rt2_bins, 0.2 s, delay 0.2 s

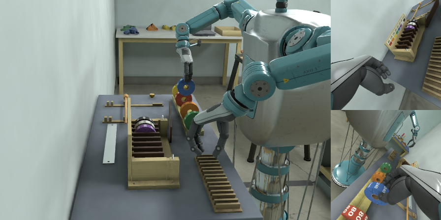R 290 -402 170, 1 0 -100, -2 100 0, 19, tips 15 30 124, 24 64 125, 6 65 125. L 350 424 204, 0 0 -100, -88 48 0, 24, tips 15 -27 124, 24 -66 125, 6 -67 126. Base. Camera 531 1236 601, -8 -94 -34, -100 8 3

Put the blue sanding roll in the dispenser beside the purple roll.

0 138 149 130 128 128 128 243 128 128 128 128 128 128 128 128 128 128 128 128 128 128 128 191 128 128 128 128 128 128 128 128 128 128 128 128
